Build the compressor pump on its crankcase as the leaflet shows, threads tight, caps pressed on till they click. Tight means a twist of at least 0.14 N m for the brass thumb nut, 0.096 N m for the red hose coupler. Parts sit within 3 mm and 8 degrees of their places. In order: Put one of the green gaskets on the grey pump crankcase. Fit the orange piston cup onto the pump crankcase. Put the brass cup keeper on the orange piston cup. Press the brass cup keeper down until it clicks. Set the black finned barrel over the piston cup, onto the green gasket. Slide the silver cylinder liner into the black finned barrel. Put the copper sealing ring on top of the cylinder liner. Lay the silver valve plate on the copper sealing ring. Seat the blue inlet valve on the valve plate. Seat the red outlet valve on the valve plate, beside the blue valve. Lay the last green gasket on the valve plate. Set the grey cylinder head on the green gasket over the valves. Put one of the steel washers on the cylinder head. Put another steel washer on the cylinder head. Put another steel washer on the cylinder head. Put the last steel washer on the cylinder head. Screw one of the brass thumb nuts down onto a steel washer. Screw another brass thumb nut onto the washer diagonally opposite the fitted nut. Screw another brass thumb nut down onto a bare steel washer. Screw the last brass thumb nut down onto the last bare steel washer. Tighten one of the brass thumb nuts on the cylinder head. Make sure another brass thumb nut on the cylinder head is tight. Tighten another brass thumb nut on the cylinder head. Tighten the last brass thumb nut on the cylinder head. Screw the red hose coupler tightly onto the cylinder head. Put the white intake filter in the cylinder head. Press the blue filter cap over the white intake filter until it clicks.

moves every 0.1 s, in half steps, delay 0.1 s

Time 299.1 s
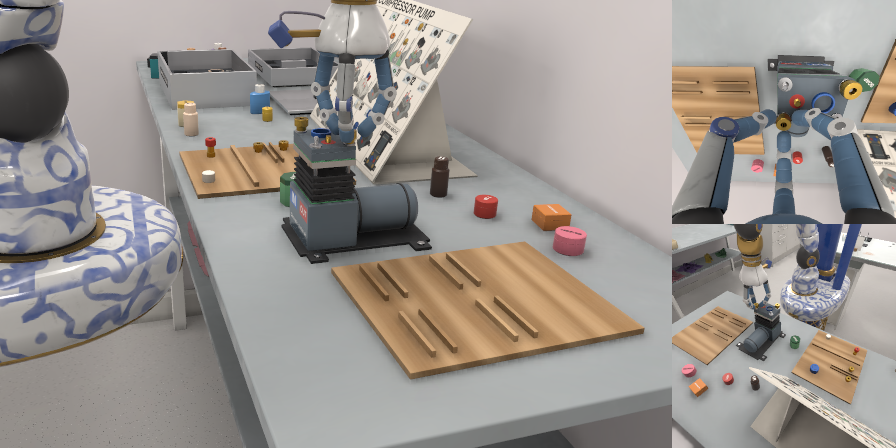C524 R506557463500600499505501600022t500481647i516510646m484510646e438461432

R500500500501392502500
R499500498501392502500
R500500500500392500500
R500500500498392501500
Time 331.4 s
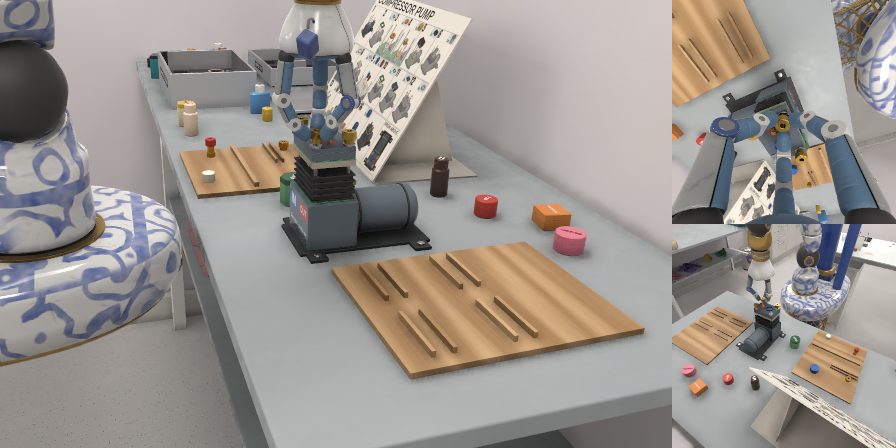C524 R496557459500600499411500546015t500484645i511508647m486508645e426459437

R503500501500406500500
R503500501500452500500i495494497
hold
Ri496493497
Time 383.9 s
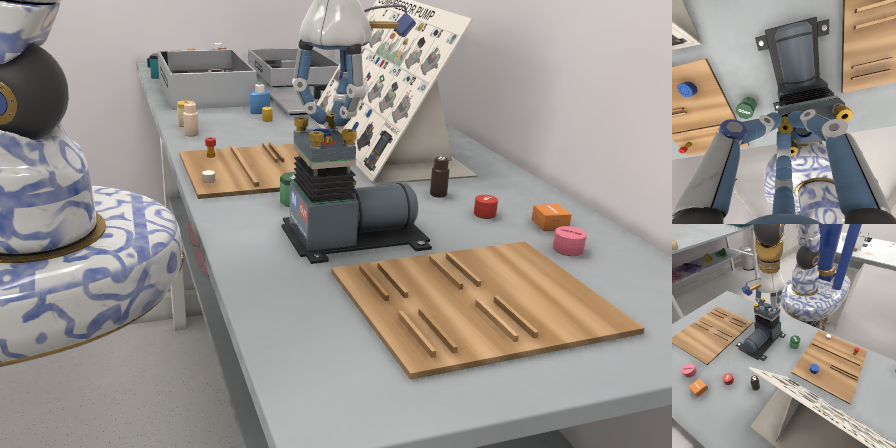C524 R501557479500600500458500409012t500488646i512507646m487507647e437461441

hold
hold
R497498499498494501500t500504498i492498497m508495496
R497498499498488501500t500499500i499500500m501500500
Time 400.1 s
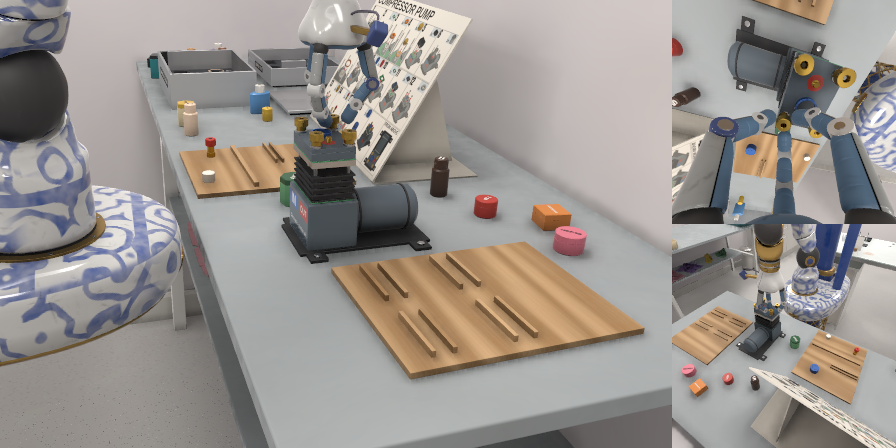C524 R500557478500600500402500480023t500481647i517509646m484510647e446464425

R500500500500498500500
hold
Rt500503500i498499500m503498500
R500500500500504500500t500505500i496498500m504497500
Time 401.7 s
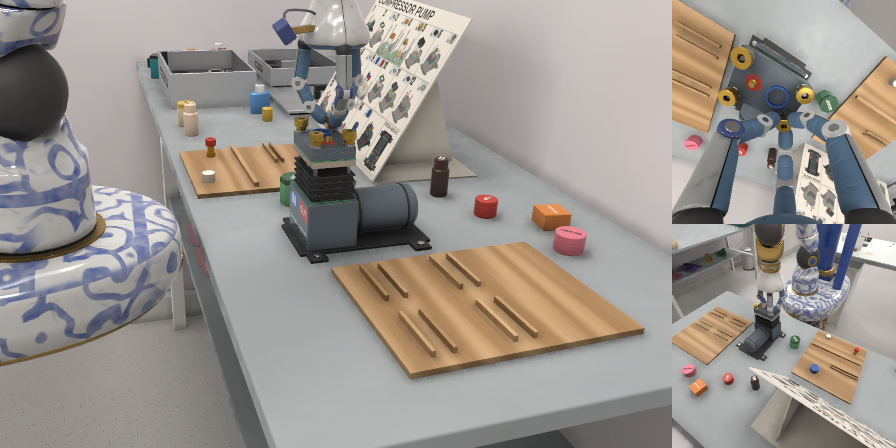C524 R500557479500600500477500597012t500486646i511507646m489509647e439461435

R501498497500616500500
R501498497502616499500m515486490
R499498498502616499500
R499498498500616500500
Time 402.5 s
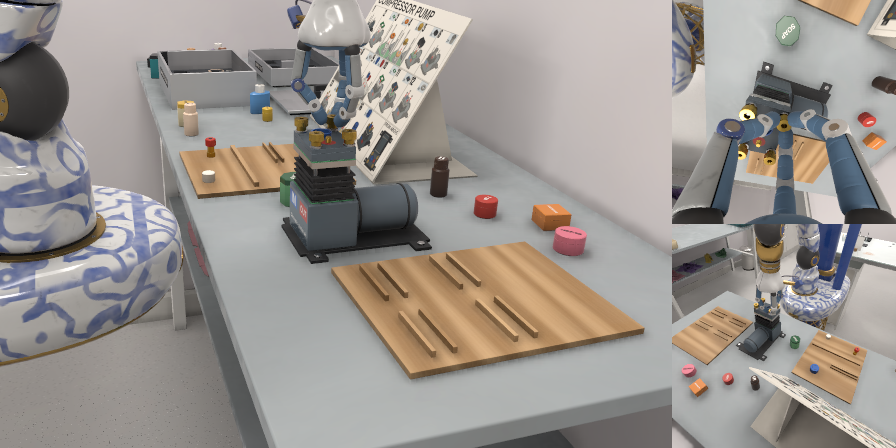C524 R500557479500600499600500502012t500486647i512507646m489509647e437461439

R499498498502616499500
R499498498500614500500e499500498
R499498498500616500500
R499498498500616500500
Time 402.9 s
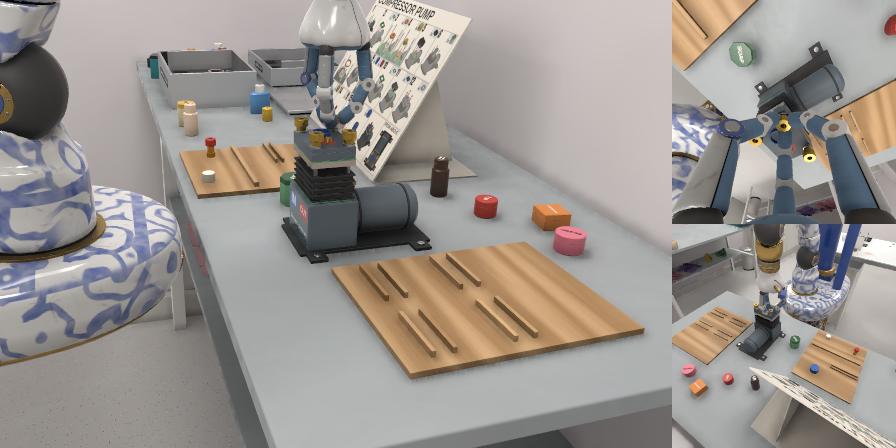C524 R500557479500600500565500424011t500486647i511507646m489508647e437461440

R497498499500616500500i486492491m514487490
R497498499502616499500
R498498501501608497500
R500498500499566498500
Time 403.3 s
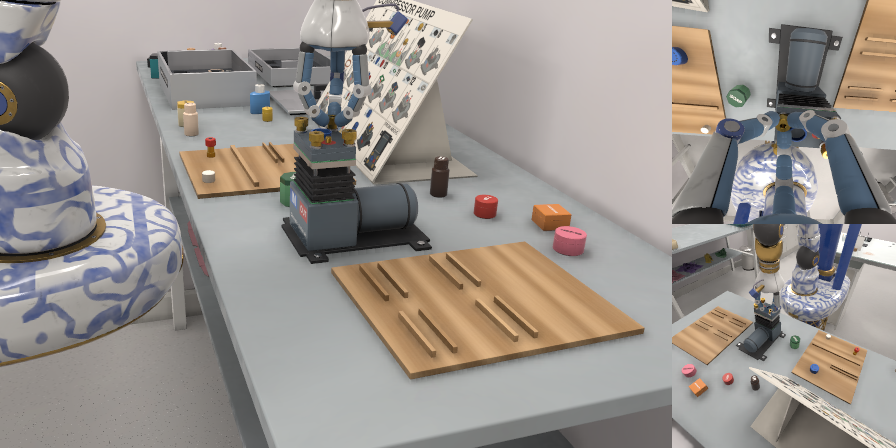C524 R500557478500600500481500402011t500486647i511507646m488507647e436461441

R500498500500522500500
Rt500512494i489493494m512488492
Rt500510495i492494495m509489494
hold
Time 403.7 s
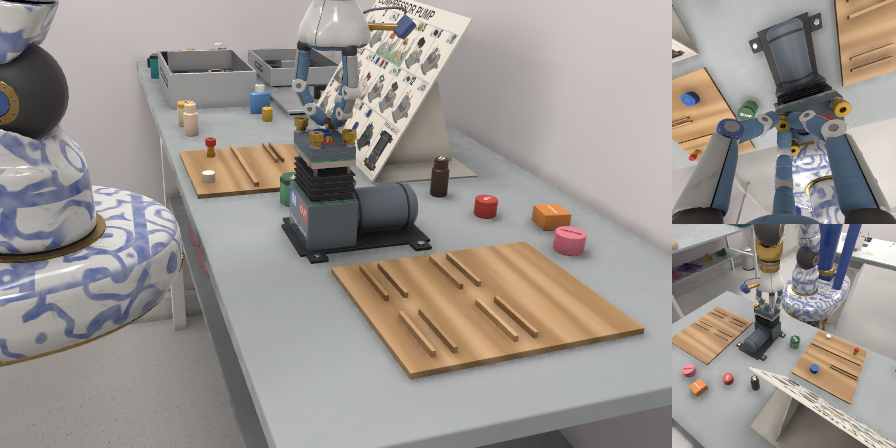C524 R500557478500600500453500412012t500486647i511507646m488507647e436461442

Rt500511495
R498496501
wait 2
R498496501500494500500t500509496i493495496m508492495
R498496501500488500500t500503499i497498499m503497499
R498498501500484500500t500499500i501500500m499500500
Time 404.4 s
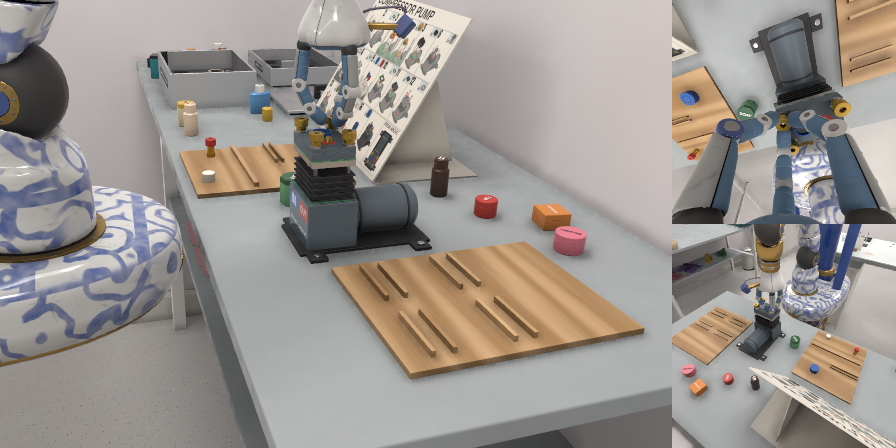C524 R500557478500600500455500411012t500485647i512507646m488507647e436461442

R498498501500472500500t500499500i501500500m499501500
R500498500498438501500t500498499i502501499m498501499
R500498500498402501500t500498499m498501499
R500500500500388500500t500496500i503501499m497502500
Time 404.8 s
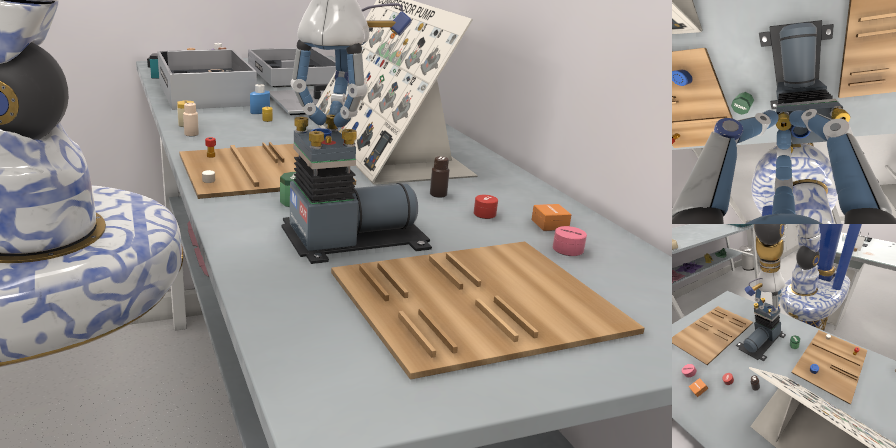C524 R500557478500600499481499402016t500483647i514508647m486508647e436461441

R500500500500386500500t500497500
R500500500498384501500i502501500m497502500
R500500500498384501500t500501500m499501500e507502490
R500500500500384500500t500501500i500500501
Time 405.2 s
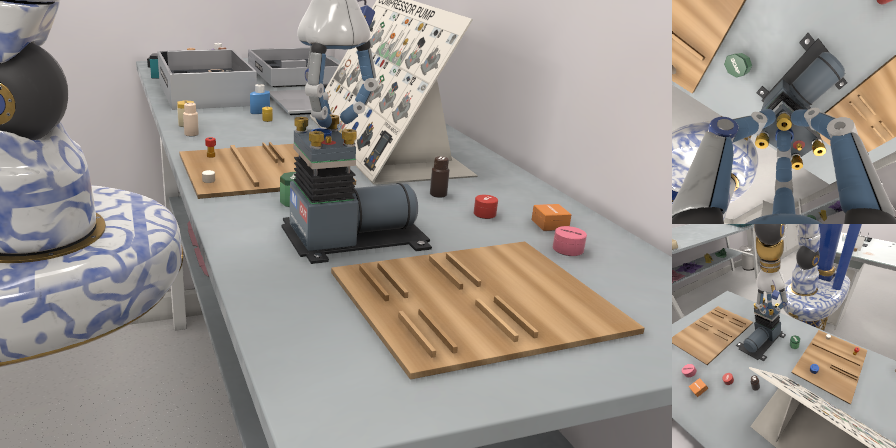C524 R500557479500600499564499423023t500480647i516509646m484509647e436461441

R499500498500384500500
R500498500498384501500
R500498500498384501500
R500500500499384503500
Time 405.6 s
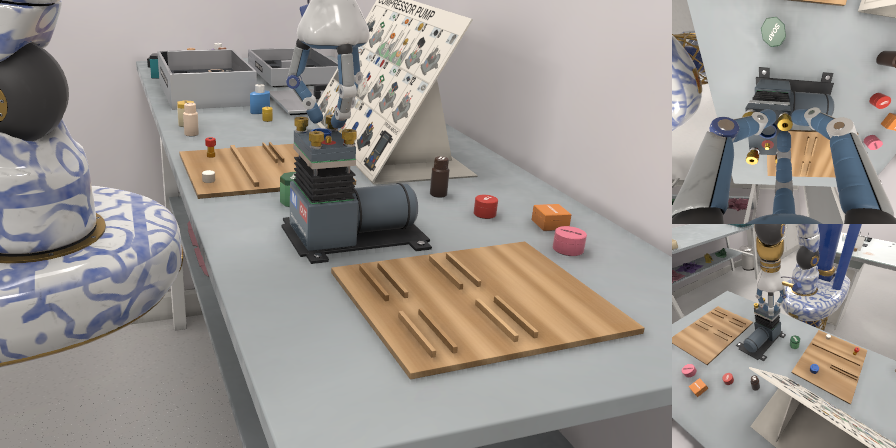C524 R500557479501600499600499501023t500481647i516509647m483510647e437461439

R500500500498384501500
R500500500500384500500e508502488
R500500500500384500500
R502500499498384501500
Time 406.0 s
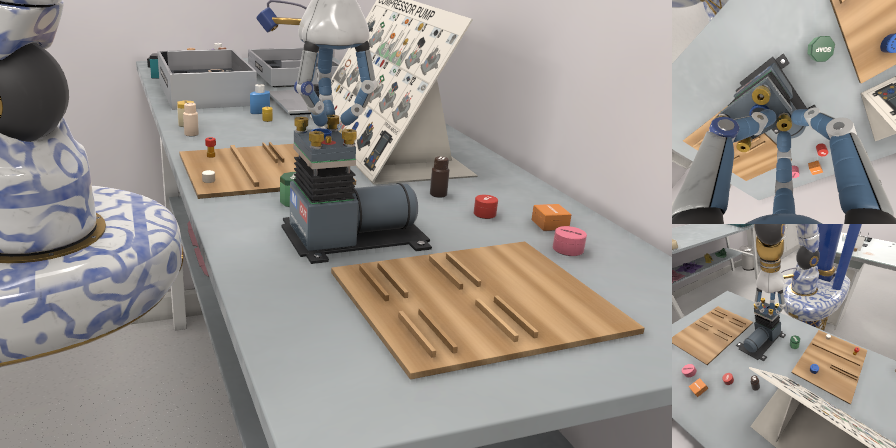C524 R500557479500600499562500579023t500481647i516509647m483510647e438461437

R500500500498386501500
R500500500498386501500
R500500500500384500500
R500500500500384500500
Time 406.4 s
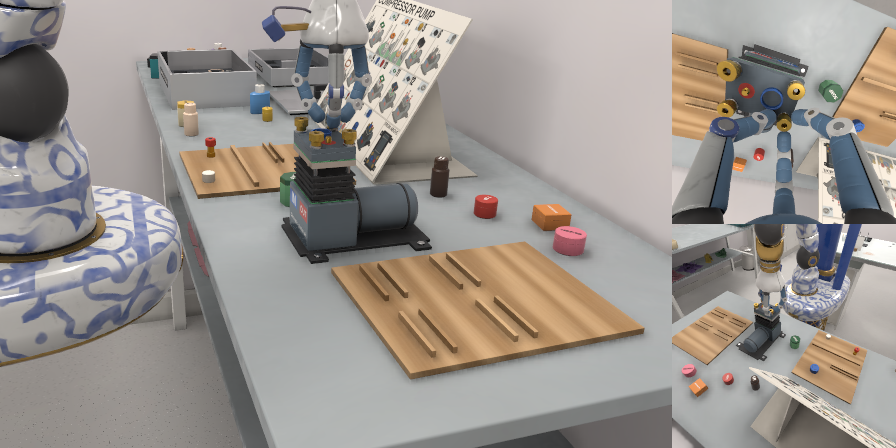C524 R500557478500600499489501599023t500481647i516509647m483510647e439461435

R500500500498384501500e514504478
R500500500498384501500
R499500498498384501500
R497500499498384501500
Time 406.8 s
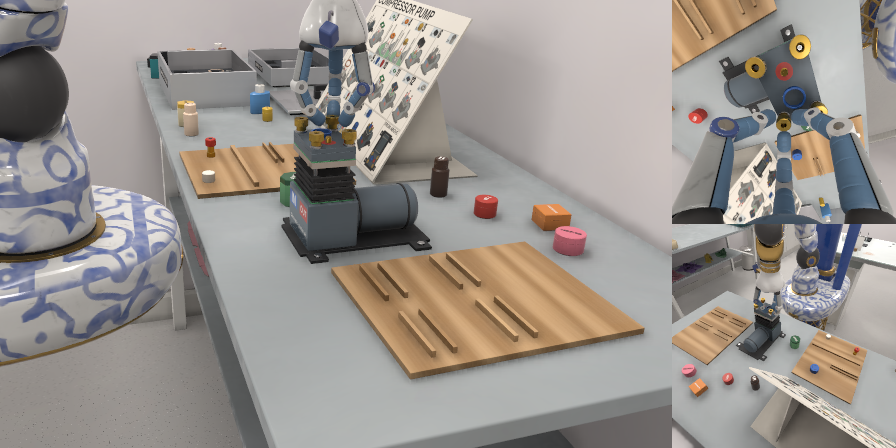C524 R500557479500600499410501544023t500481647i516509647m483510647e442462431

R500500500500394500500
R502500499501434502500e517510475
hold
hold
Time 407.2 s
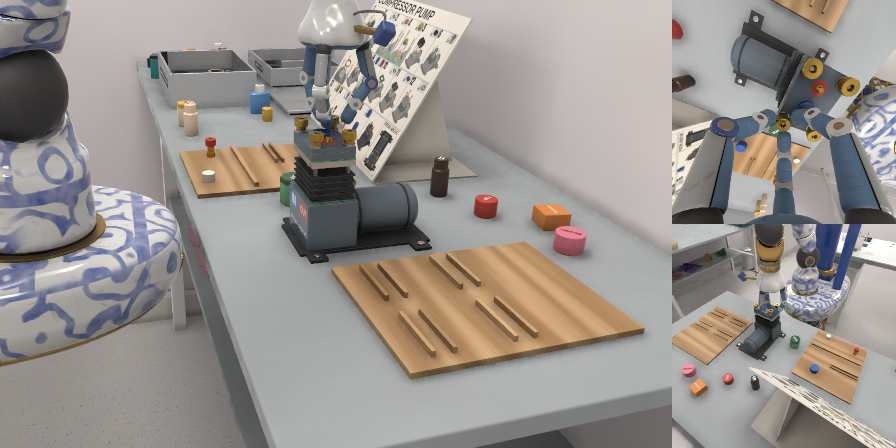C524 R500557478500600499404500473023t500481647i516509647m483510647e446464426

R498500501500500500500
hold
Rt500503500i497498500m503498500
R500500500500504500500t500506500i495497500m505497500
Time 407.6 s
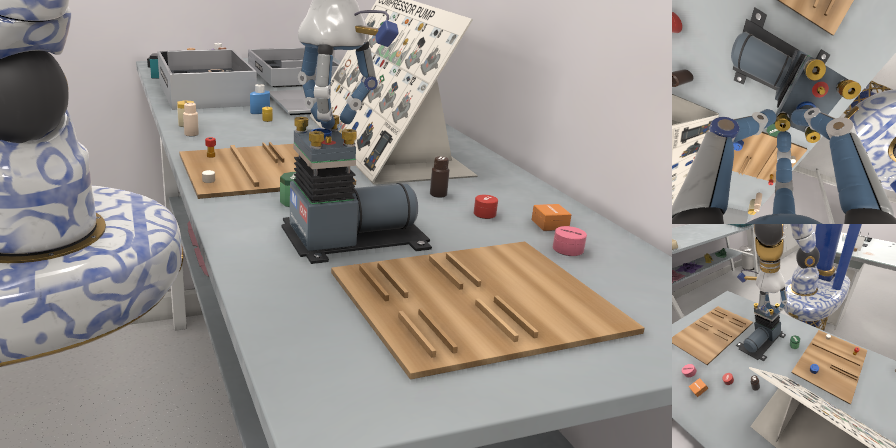C524 R500557478500600499404500472022t500481647i516509647m483510647e446464426

R501500502500510500500
R501500502500518500500i495497500m505497500
R500500500500530500500t500502499i498499499m502498499
R500500500500562500500t500508496i490494494m509494494
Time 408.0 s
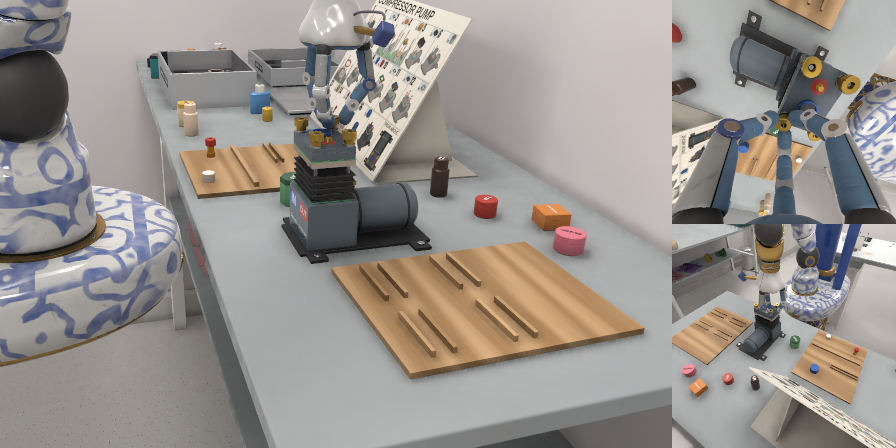C524 R500557479500600499402500479015t500485648i513507648m487508647e446464426

R500500500500596500500t500515492i482490488m517489488
R500500500501610497500t500519490i478488485m521486485
R500498500501612497500m520487486
R501498502500614500500
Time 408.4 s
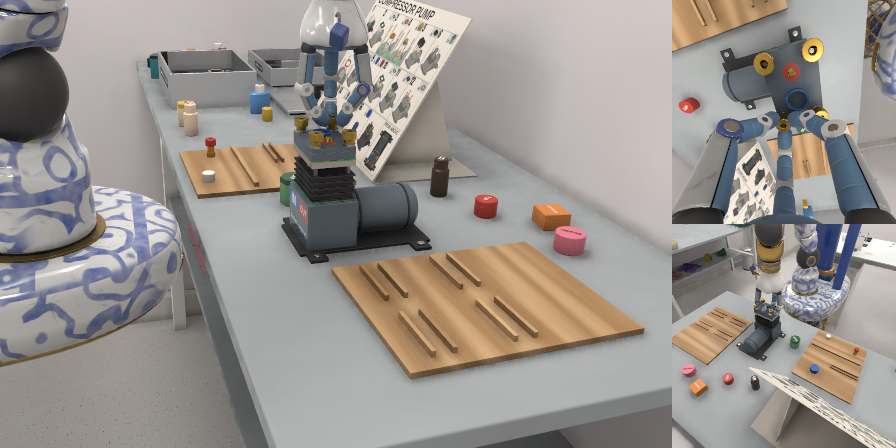C524 R500557479500600500409500542012t500486647i511506646m489508646e442462431

R503498503500614500500
R503496501502612499500m519486487
R503498501502612499500
R503498501500612500500
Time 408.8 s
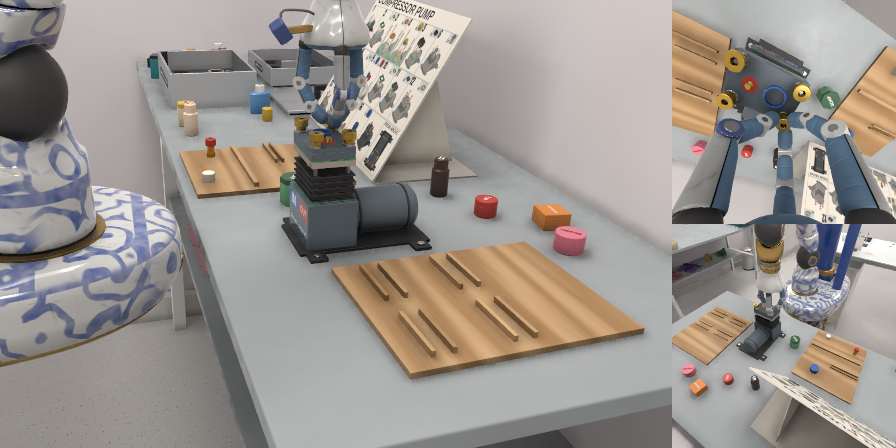C524 R500557479500600500484500599011t500486647i511507646m489508646e440462435

R504496498500612500500
R504498498502612499500
R501498497501614497500
R501496497499614498500
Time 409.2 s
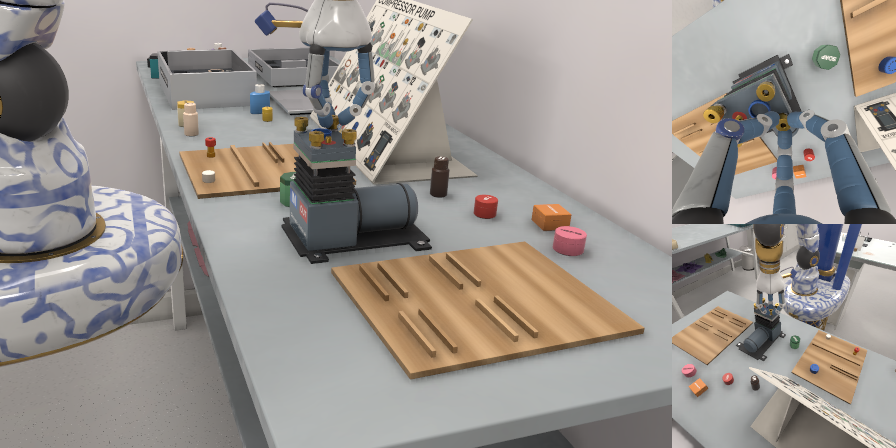C524 R501557479500600500565500576011t500486647i511507646m489508646e439461438

R501498497500612500500
R500498496502612499500i480487486m518486487
R500496496502614499500
R500498496502612499500
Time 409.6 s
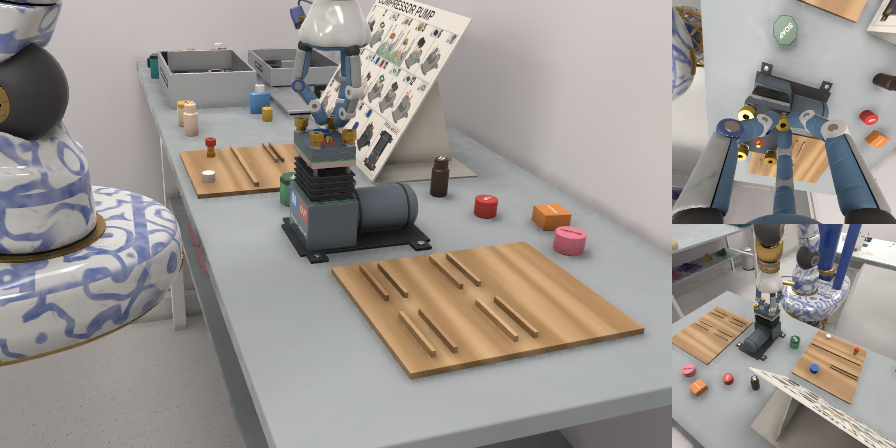C524 R501557479500600500600500499011t500486647i511506646m489508646e437461440

R498498496500612500500
R497496497500614500500
R497498499500614500500m517485487
R497498499500612500500
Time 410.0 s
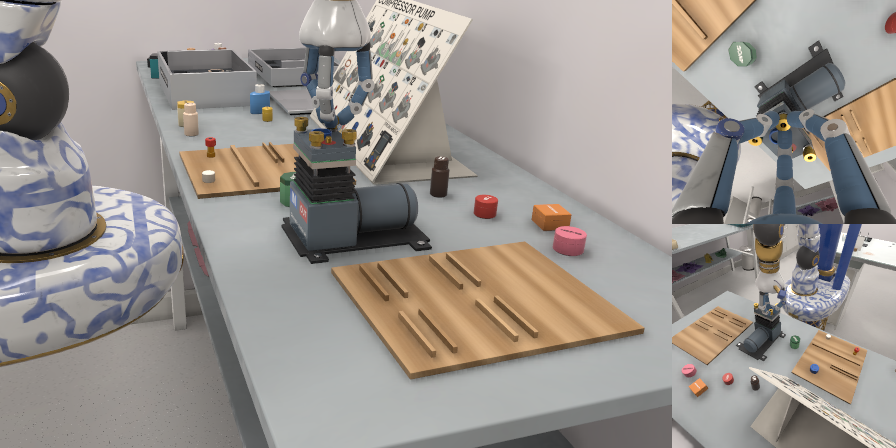C524 R500557478500600500564500423011t500486647i512506646m489507646e436461441

R497496499500612500500
R497496499499614498500e497498497
R497498499499608498500i477490486m516485488
R499498498502582499500
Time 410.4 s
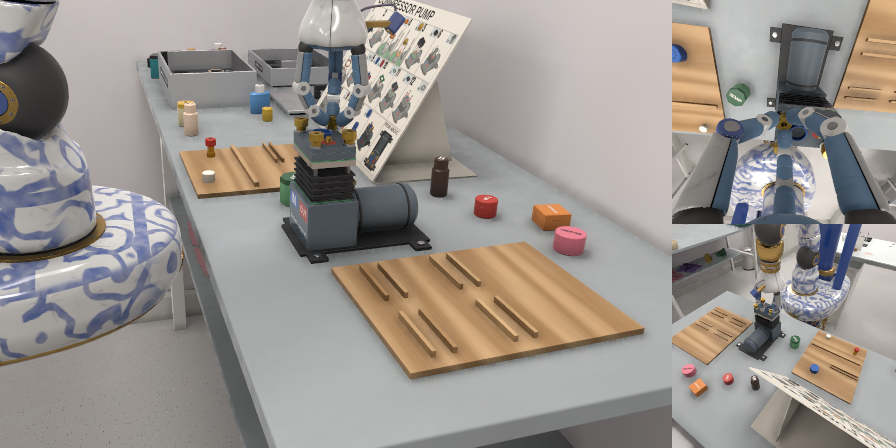C524 R500557478500600499494499400011t500485647i514503646m490507646e436461441

R497498499502552499500t500518490i475496486m514484488
R497498499500526500500i475498486m513482488
hold
Rt501518490i474499486m512480488
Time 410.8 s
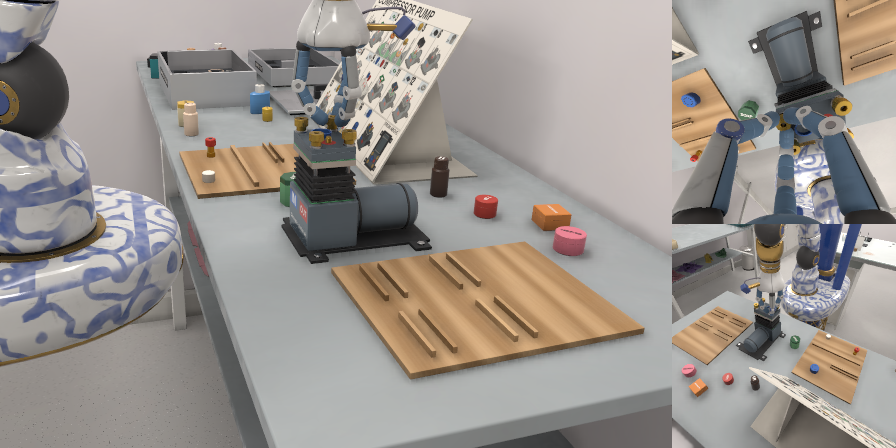C524 R500557478500600500451500413011t500486647i514500646m491509646e436460441

hold
Rt501514493i481496490m512488491
R498498501500494500500t500505498i493500498m504495498
R500498500500486500500t500499500i501500500m500501500
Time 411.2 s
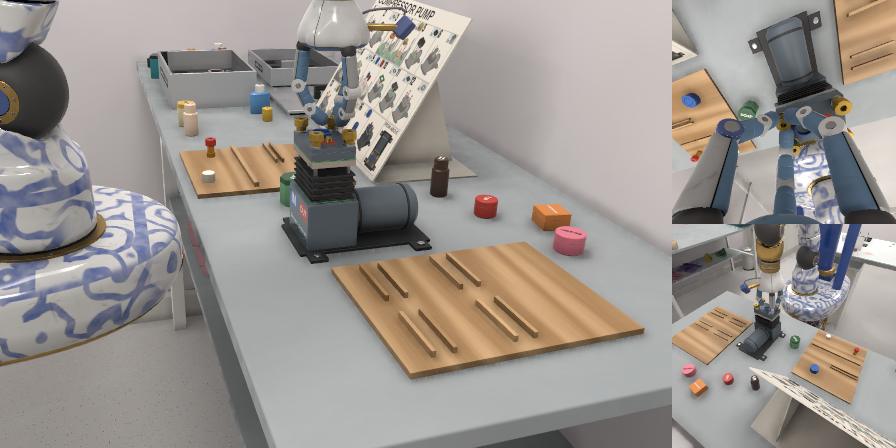C524 R500557478500600500452500412011t500486647i514500646m491509646e436460441

R500498500498482501500m499500500
R500498500498474501500t500498499i501501499m498500499
R503498501500442500500t500498499i501501499m498500499
R500500500500410500500t500496499i503502499m497501499
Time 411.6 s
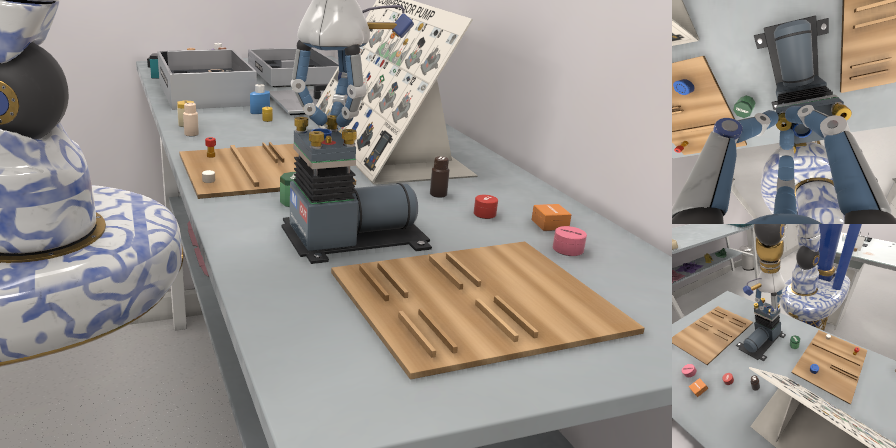C524 R500557478500600499464499407016t500484647i516501647m489510646e436461441

R500500500500396500500t500497500
R500500500500394500500t500499500i502501500
R500500500498394501500i501503501m498500501
R500500500498394501500i499504501m498499501
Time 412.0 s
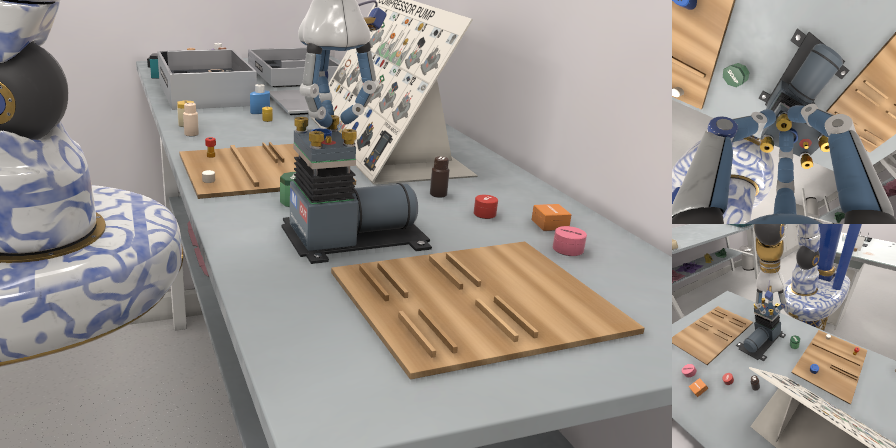C524 R500557479500600500537500407021t500480646i518503646m487511645e436461441

R500498500500394500500i499505500m497499501
R500500500500396500500i499504500
R500500500498396501500i499503500
R500500500498394501500e508502490
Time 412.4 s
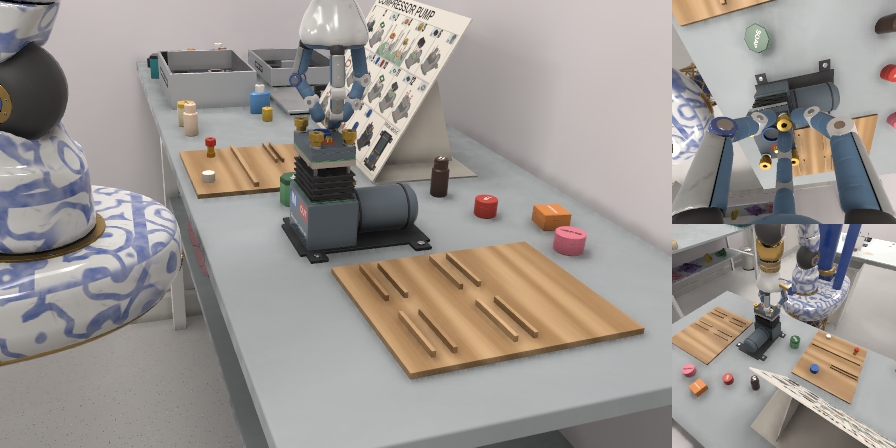C524 R500557479501600500596499472022t500481646i517508646m484510646e437461440

R500500500498394501500
R499500498501394502500
R500500500501394502500
R500500500498402501500
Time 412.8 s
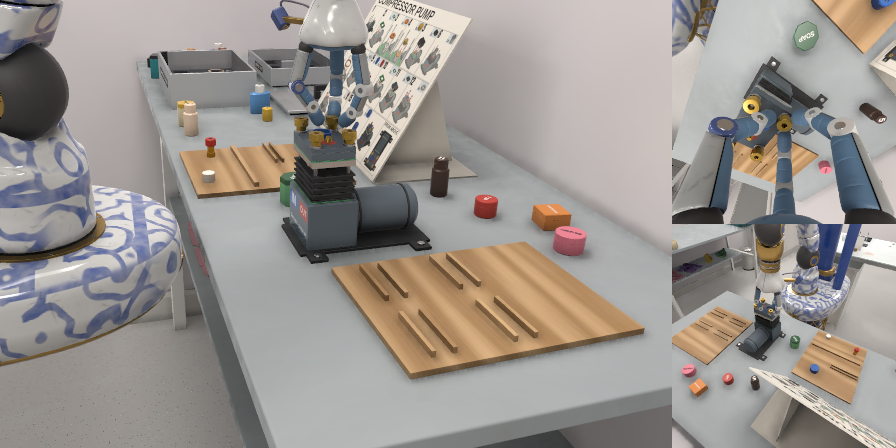C524 R500557479500600500591500542022t500481646i517509646m484510646e438461438

R500498500498440501500
R500498500500480500500
hold
hold
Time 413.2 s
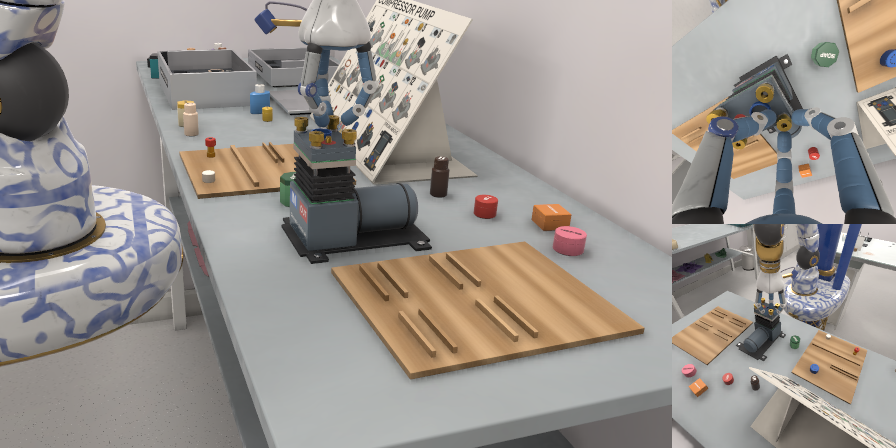C524 R500557479500600499561500579022t500481646i517509646m484510646e438461438

R500500500500504500500t500502500i498499500m501499500
R500500500500510500500t500504500i496498500m503497500
R500500500500518500500
R502500499500524500500t500504500i496498500m504498500
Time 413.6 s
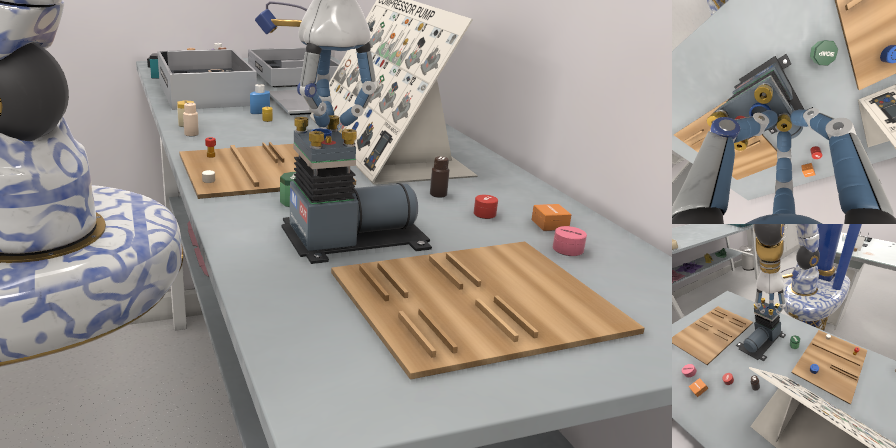C524 R500557479500600499565500576018t500483646i515508646m485509646e438461438

R500500500500534500500t500504500i496498500m504498500
R500500500500544500500t500499500i499500500m504498500
R502500499500550500500t500503498i495498497m504497497
R502500499502552499500t500510495i487493492m512492492
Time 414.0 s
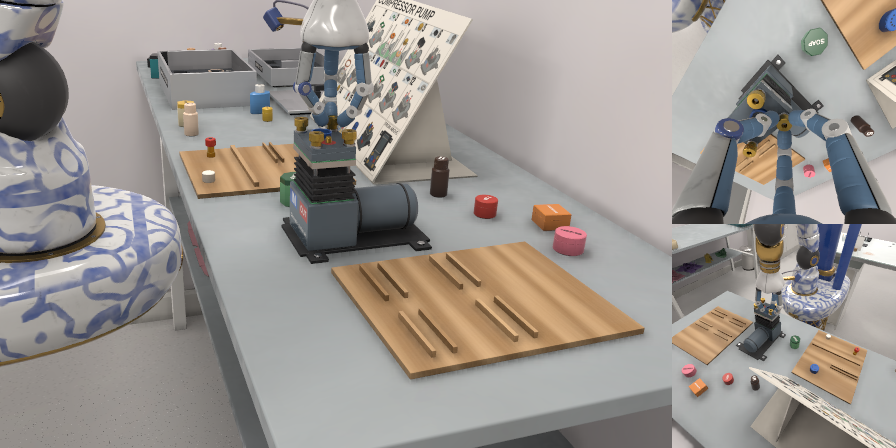C524 R500557479500600499582501558015t500485647i514507647m487508647e438461438

R502500499502552499500t500517491i479490486m518488487
R501498497500554500500t500517491i477491486m518487487
R501498497500554500500
R501498497500552500500i476494487m515485489
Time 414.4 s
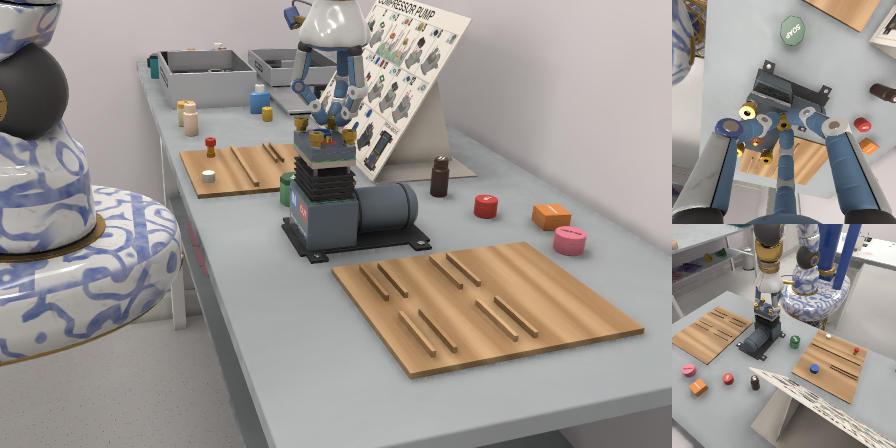C524 R500557478500600500599500516012t500486646i514504646m491509645e438461439

R502498499500552500500m513484489
R502498499500554500500i475495486m511482489
R500498500499554498500
R500498500499552498500
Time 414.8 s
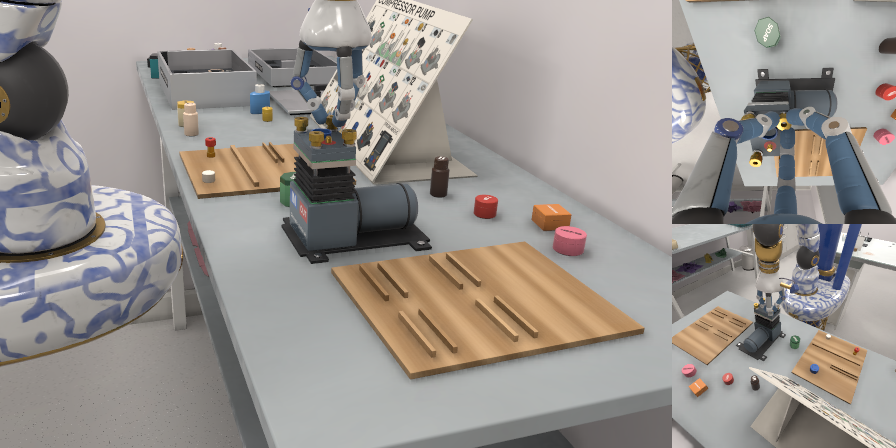C524 R500557478500600499597500475011t500486646i514504646m493509645e438461440

R502498499502538499500i475495486m510481489
R502498499502524499500
R500500500500500500500
Rt501517491i475496486m509480489
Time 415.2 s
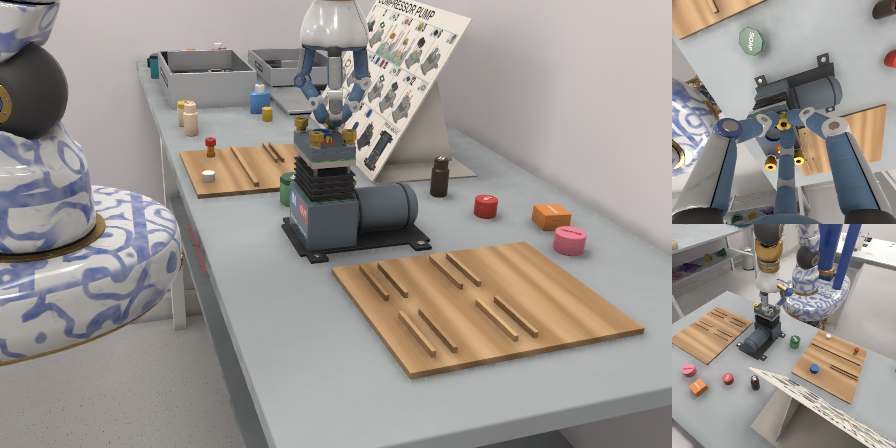C524 R500557478500600500588500453011t500485646i514504646m493509645e437461440

R500500500500496500500
hold
Rt501516491m509479489
Rt501515492i480492488m511483490
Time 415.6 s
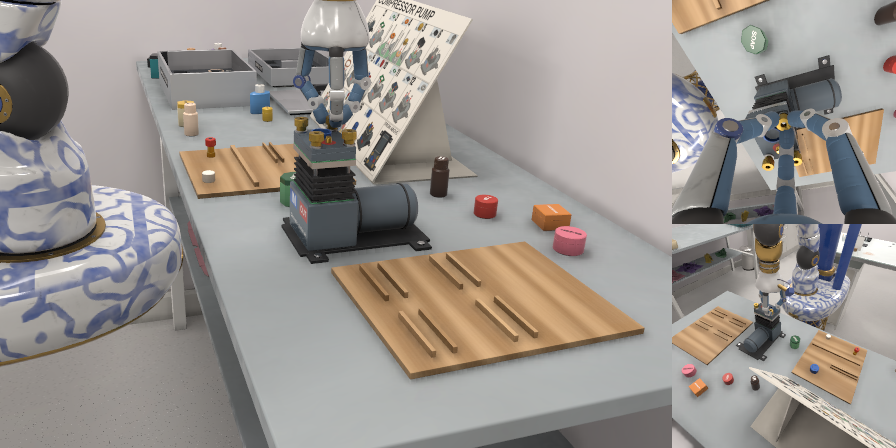C524 R500558478500600500590500457011t500486646i513506646m492509645e437461440

Rt500507497i490497496m505493497
Rt500499500i501500500m500501500
Ri501501500m499500500
R500500500t500498500i501501500m498500500
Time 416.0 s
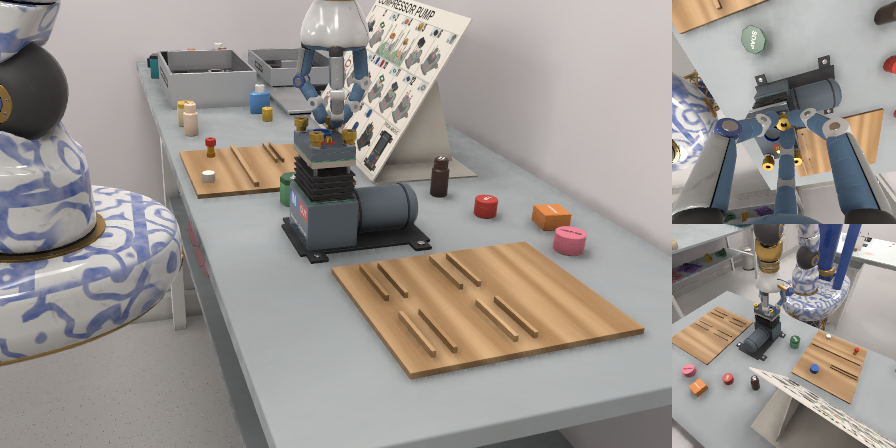C524 R500557478500600500590500457014t500484646i514506646m492510645e437461440

Rt500498500i501501500m497500500
Ri501501500
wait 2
Ri501502500m497500500
R500498500t500499500m496500501
R500484500m496500501
R497464499m497500501
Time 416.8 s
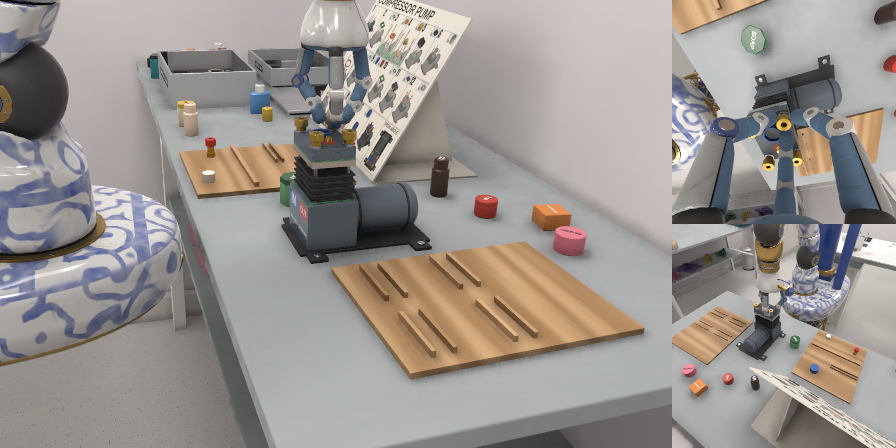C524 R500557478500600500590500456020t500482646i516508646m487510646e437461440

R477462493500482500500i500501500
R451474485498458501500m498500500
R450494486498458501500
R465516490498470501500
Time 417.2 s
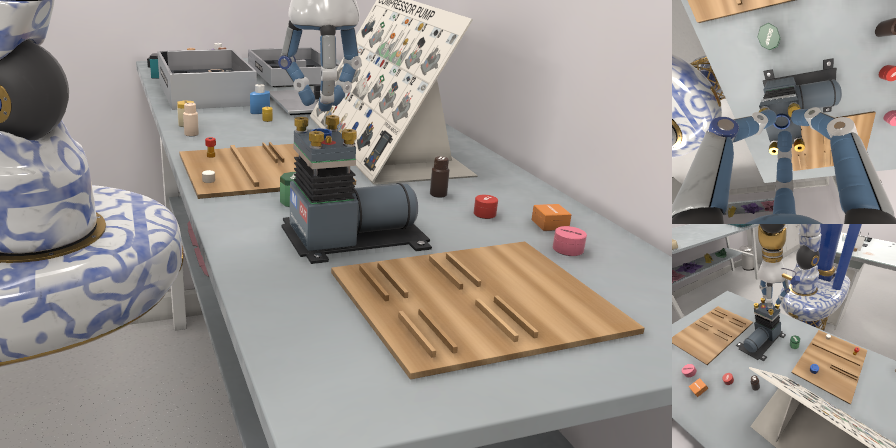C524 R495551476500600500596500471022t500481646i516509646m484510646e428459440

R484530494498484501500
R495534498500494500500
R497524499
R500508500
